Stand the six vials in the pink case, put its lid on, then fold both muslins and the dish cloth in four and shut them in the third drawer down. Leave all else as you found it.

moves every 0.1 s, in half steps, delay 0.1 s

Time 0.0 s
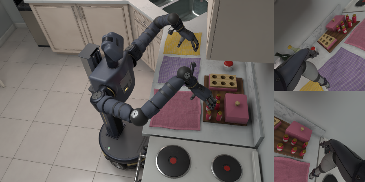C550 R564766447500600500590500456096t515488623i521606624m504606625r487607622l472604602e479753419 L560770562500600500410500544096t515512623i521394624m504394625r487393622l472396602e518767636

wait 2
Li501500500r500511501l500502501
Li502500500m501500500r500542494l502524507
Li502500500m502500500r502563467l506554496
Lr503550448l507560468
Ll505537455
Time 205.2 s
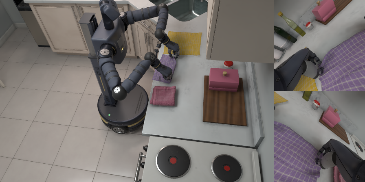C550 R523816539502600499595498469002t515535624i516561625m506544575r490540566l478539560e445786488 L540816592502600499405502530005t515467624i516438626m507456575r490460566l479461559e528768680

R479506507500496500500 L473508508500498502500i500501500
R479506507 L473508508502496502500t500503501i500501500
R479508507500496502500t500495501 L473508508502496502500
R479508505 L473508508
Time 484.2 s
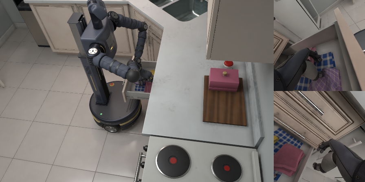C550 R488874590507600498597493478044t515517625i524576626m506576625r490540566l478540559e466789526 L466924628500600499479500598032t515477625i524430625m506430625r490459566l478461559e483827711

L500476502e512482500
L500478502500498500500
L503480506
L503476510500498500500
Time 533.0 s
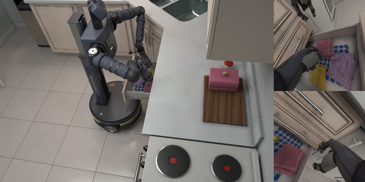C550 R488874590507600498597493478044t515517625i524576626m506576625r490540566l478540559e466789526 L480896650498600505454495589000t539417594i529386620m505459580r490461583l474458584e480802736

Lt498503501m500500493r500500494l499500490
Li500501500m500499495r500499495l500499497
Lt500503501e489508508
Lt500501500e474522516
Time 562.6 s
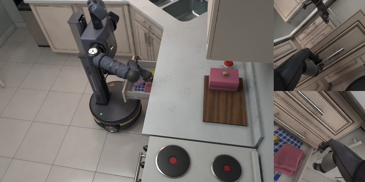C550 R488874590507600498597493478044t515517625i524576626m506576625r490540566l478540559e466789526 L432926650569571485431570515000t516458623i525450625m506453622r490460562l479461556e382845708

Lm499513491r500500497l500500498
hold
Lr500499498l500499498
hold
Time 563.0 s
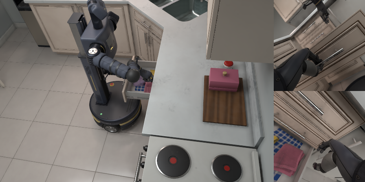C550 R488874590507600498597493478044t515517625i524576626m506576625r490540566l478540559e466789526 L432926650569571485431571515000t516459623i524450625m506453622r491460558l479460553e382845708

hold
Lm499513492r499499499l500499499
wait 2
L498494500i493523487m499515489r500499499l500499499
L502494498
L506494497
L514494496
L521494495
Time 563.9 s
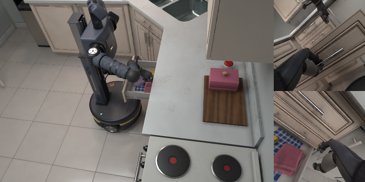C550 R488874590507600498597493478044t515517625i524576626m506576625r490540566l478540559e466789526 L432926650569571485431570515000t516459623i524451625m505455622r490458556l478458551e382845708

L531492493
L539492490
L545492489
L551492489
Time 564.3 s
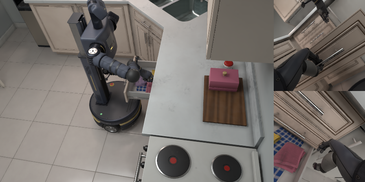C550 R488874590507600498597493478044t515517625i524576626m506576625r490540566l478540559e466789526 L437926649569571485431570515000t516459623i524452624m505456621r490458556l478458551e383846709

L555492488
L558492485
L562492485
L564492484
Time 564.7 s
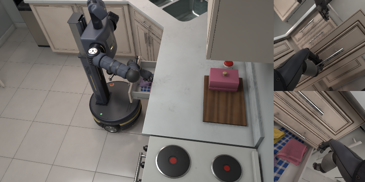C550 R488874590507600498597493478044t515517625i524576626m506576625r490540566l478540559e466789526 L447926647569571485431570515000t516459623i524452624m505456621r490458556l478458551e387848708

L564492484
L564492484
L564492484
L566492484
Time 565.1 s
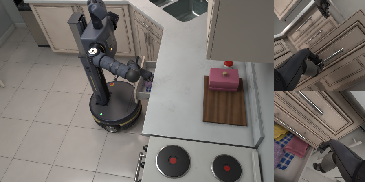C550 R488874590507600498597493478044t515517625i524576626m506576625r490540566l478540559e466789526 L460926644569571485431570515000t516459623i523452624m505456621r490458556l478458551e393851707

L566492484
L564492484
L564492484
L564490484
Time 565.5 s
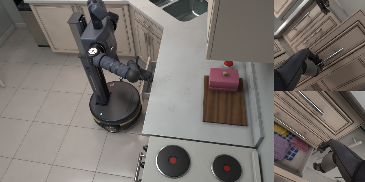C550 R488874590507600498597493478044t515517625i524576626m506576625r490540566l478540559e466789526 L473926641569571485431571515000t516459623i524452624m505456621r490458556l478458551e399854705

L564490483
L564490483
L564490483
L560490483
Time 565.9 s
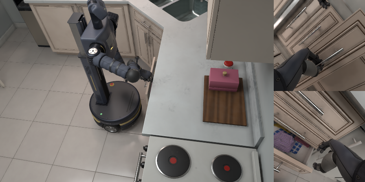C550 R488874590507600498597493478044t515517625i524576626m506576625r490540566l478540559e466789526 L485926639569571485431570515000t516459623i523452624m505456621r490458556l478458551e406857703

L557490486
L555490486
L551490487
L547490487
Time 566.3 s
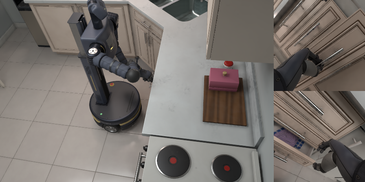C550 R488874590507600498597493478044t515517625i524576626m506576625r490540566l478540559e466789526 L497926636569571485431570515000t516459623i523452624m505456621r490458556l478458551e412859700

L543490488
L539490488
L533490489
L527490490
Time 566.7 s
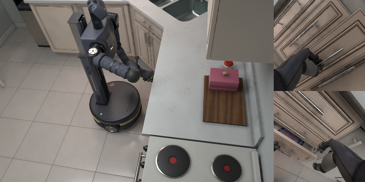C550 R488874590507600498597493478044t515517625i524576626m506576625r490540566l478540559e466789526 L505926634569571485431570515000t516459623i524452624m505456621r490458556l478458551e418860697

L523490491
L521490493
L519490493
L515490494
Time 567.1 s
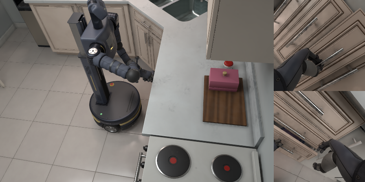C550 R488874590507600498597493478044t515517625i524576626m506576625r490540566l478540559e466789526 L509926634569571485431570515000t516459623i524452624m505456621r490458556l478458551e421860695

hold
hold
L505490495
L507490495
L511490494
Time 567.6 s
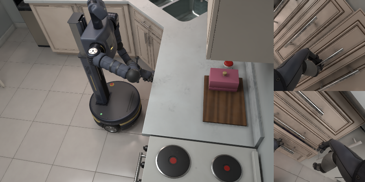C550 R488874590507600498597493478044t515517625i524576626m506576625r490540566l478540559e466789526 L510926633569571485431570515000t516459623i523452624m505456621r490458556l478458551e422860695

L513490494
L513490494
L513490494
L515490494
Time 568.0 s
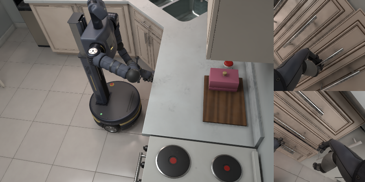C550 R488874590507600498597493478044t515517625i524576626m506576625r490540566l478540559e466789526 L512926633569571485431570515000t516459623i524452624m505456621r490458556l478458551e423861694

L515490492
L515490492
L511490494
L507490495
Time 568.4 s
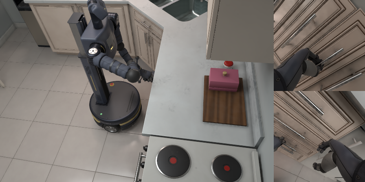C550 R488874590507600498597493478044t515517625i524576626m506576625r490540566l478540559e466789526 L515926632569571485431571515000t516459623i524452624m505456621r490458556l478458551e425861693

L505490495
L503490495
L503490495
L501490496
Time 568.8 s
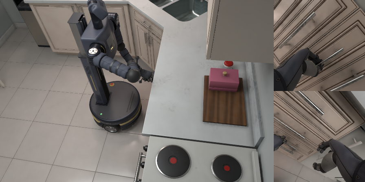C550 R488874590507600498597493478044t515517625i524576626m506576625r490540566l478540559e466789526 L517926632569571485431570515000t516458623i524451624m505456621r490458556l478458551e426861693

L501490496
L501490496
L503490495
L505490495
L505490495
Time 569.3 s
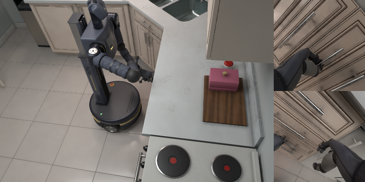C550 R488874590507600498597493478044t515517625i524577626m506576625r490540566l478540559e466789526 L517926632569571485431570515000t516458623i524452624m505456621r490458556l478458551e427861692

L507490495
L509490495
L509490495i493521489m499512492r500499500
L511490494
L513490494m499511492
L513490494
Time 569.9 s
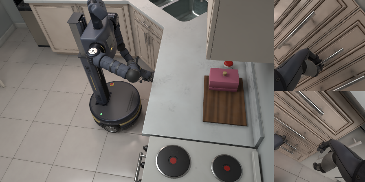C550 R488874591507600498597493478044t515517625i524576626m506576625r490540566l478540559e466789526 L518926632569571485431570515000t516459623i523452625m505457621r490457556l478458551e427861692

L515490494
L515490494
L515488494i494519489
L515488494t506459474i493520489m499511492
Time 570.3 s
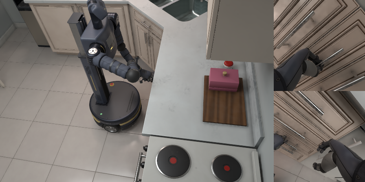C550 R488874591507600498597493478044t515517625i524576626m506576625r490540566l478540559e466789526 L518926631569571485431570515000t515459623i523453624m505458620r490457556l478458551e428861692

L515488494498500498500
hold
hold
L512488496t504470484i495515493m499507495
L510488497t501491496i498504498m500502498
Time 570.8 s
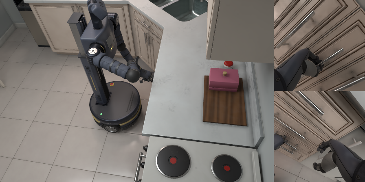C550 R488874591507600498597493478044t515517625i524576626m506576625r490540566l478540559e466789526 L518926631569571485431571515000t515459623i523453625m505458620r490457556l478458551e428861692

Lt500501500i500500499m500499500
L506490497t500501500i501496501m500498500
Lt500500499i501496500m500496500
L500494500t500499499i501493500m500493501
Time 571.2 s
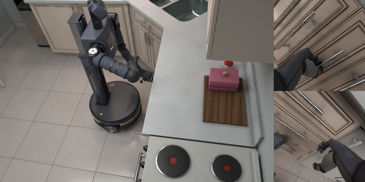C550 R488874590507600498597493478044t515517625i524576626m506576625r490540566l478540559e466789526 L519925631569570484431571515000t515466624i523453625m505457620r490457556l478458551e428861692

L496494501t500509500i501481501m500481504r500500503l500501501
L494496501t500520500i502474500m500473505r500501504l501502505
L492496501t500522499i500478500m500477503r500502507l501503505
L492496503t500511500m501482502l501501506
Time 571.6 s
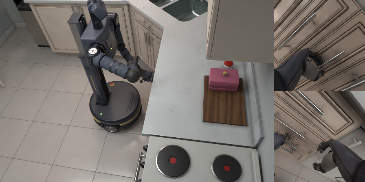C550 R488874590507600498597493478044t515517625i524576626m506576625r490540566l478540559e466789526 L518924631569570484431571515031t515480624i525432625m506438623r490458560l479460554e427861692

L494492503t500499500i499493500m501485502r500500503
L494490503t500494501m501487502r500500502l500500503
L492488503i500499500m501488501r500500502
L490488503i500501500m500491501
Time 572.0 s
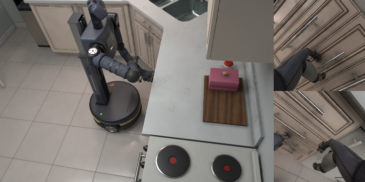C550 R488874590507600498597493478044t515517625i524576626m506576625r490540566l478540559e466789526 L516922631569570485431571515045t515484624i523423625m506424625r490459564l479461559e425861694

L484486504r500501501
L481482505m500501501
L475476506m500506500
L473472506m500506500
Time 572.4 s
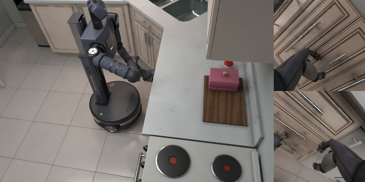C550 R488874590507600498597493478044t515517625i524576626m506576625r490540566l478540559e466789526 L513919632569570485431571515047t515482625i523424625m507418626r490460566l479461559e421860697

L473476508500500502500m500504499e462494516
L475478512503502504500e462494516
L470472515503504508500m500501500
L464466519503504510500
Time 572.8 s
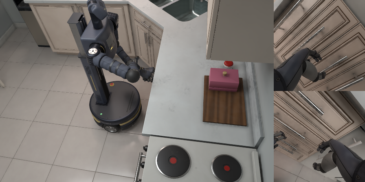C550 R488874590507600498597493478044t515517625i524576626m506576625r490540566l478540559e466789526 L507913634567572485430569516044t515482625i523424625m507423625r490460566l479461559e413859700

L459462522501502510500
L458462520501502508500
L458464520503504508500
L460464520503504510500
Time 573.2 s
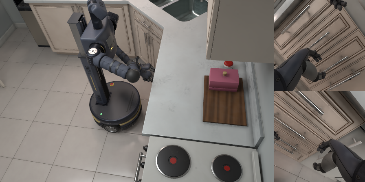C550 R488874590507600498597493478044t515517625i524576626m506576625r490540566l478540559e466789526 L498905639562577484425564519044t515482625i523424625m507424625r490460566l479461559e401855706

L464466519503504508500
L470472515501502506500
L477480511501502506500
L485488508
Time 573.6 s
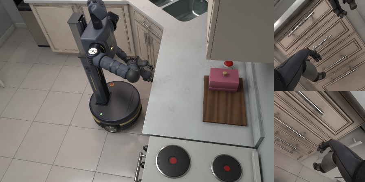C550 R488874590507600498597493478044t515517625i524576626m506576625r490540566l478540559e466789526 L490899642557581484422559522044t515482625i523424625m507424625r490460566l479461559e392850711

L492494503
hold
hold
hold
R494500501t500493500i500507500m500508500 L498496502t500508500i500492500m500492500
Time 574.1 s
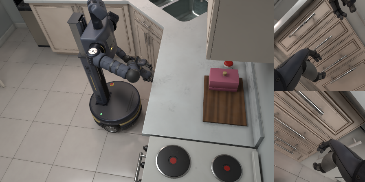C550 R488874590507600498597493478044t515517625i524576626m506576625r490540566l478540559e466789526 L489898643556582484422558522044t515482625i523424625m507424625r490460566l479461559e390848712

R488502502500500498500t500484500i500516500m500516500 L494494503500500502500t500517500i500483500m500483500
R480502503t500477500i500522500m500523500 L493492505t500524500i500477500m500477500
R476502503499500496500t500477498i500521499m500523500 L491488505500502502500t500522498i500482500m500478500
R474504502i500513498 L489488506
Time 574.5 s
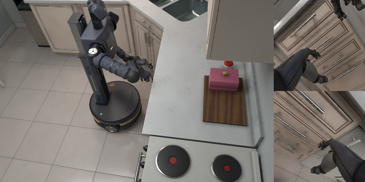C550 R485874591508600498597491478084t515497625i524597626m506596626r490540566l478540559e466790527 L487896644555582484421557523085t515503625i524403626m507403626r490460566l479461559e389847713

R472504502499500496500 L489488506500502502500i500494499
R472504504e509506517 L489488506
R474504504500500498500e518490530 L489486506500502502500
R474504504497500496500e524488537 L489488506
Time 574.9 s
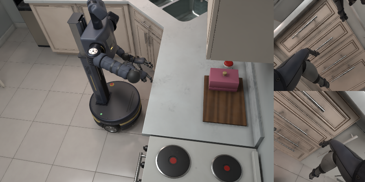C550 R479875591511599498597489478096t515488623i524605624m506607626r490540566l478540559e467793529 L485894645554583484421556524096t515512623i524396625m507394626r490460566l479461559e388845716

R472504504e522492539 L491488505500502502500
R476504501500500498500e519490534 L490490503
R482502501500502498500e515494530 L490490503500502502500
R486502502e509500523 L494492503
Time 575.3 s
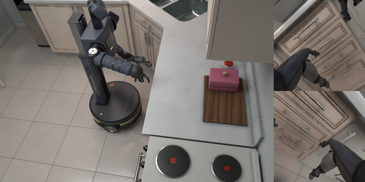C550 R474876592513599497597487478096t515488623i524605624m506607626r490540566l478540559e472791536 L483891646552584483420555525096t515512623i524396625m507394626r490460566l479461559e387843718

R490502501500500500500e504502514 L496496503
Re503498504
hold
R498500500
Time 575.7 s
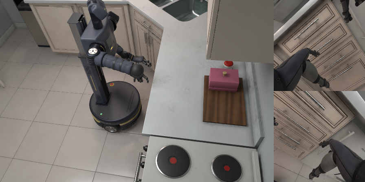C550 R472876592513599497597486478096t515488623i524605624m506607626r490540566l478540559e473790539 L482890646552584483420555525096t515512623i524396625m507394626r490460566l479461559e386842720

hold
R500500500
hold
hold
